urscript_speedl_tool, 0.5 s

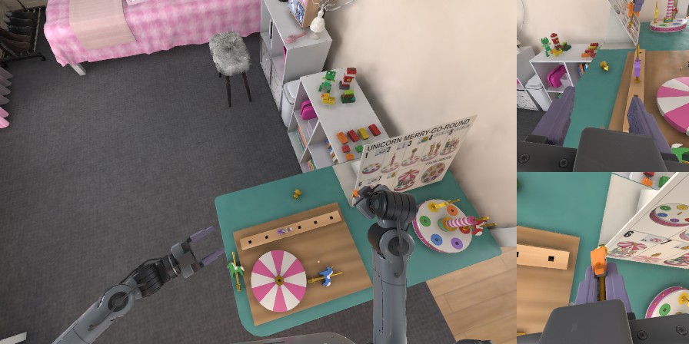R 341 676 170, 14 93 33, 74 -32 59, 12. L -136 700 40, 83 20 52, 45 32 -84, 66. Base. Head -6 69. Camera 861, 0 93 36, 100 0 0

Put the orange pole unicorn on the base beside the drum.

speedl(in_tool([-0.154, 0.200, 0.042, 0.05, -0.11, -0.13]), a=5) # right
rq_move(255) # right
speedl(in_tool([0.000, 0.000, 0.000, 0.00, 0.00, 0.00]), a=5) # left
rq_move(77) # left
set_base([0.000, 0.000, 0.000])
set_head([0.00, 0.00])
